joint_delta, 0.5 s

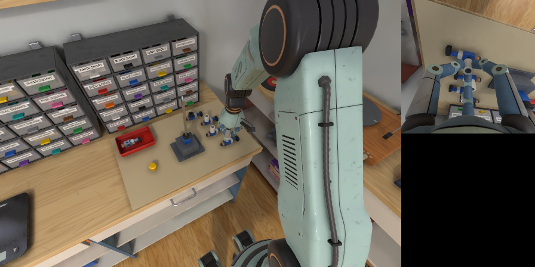R joints 19 25 110 6 35 -98, 418 -153 71, 1 0 -100, 27 96 0, 16, tips 0 -16 146, 14 8 146, -13 8 147. Torso joints 232. Base. Head -28 52. Camera 42 175 693, 55 -29 -78, -47 -88 0

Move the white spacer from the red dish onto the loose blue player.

R498516507503477499485t500506497i491495495m510494495 B500500500
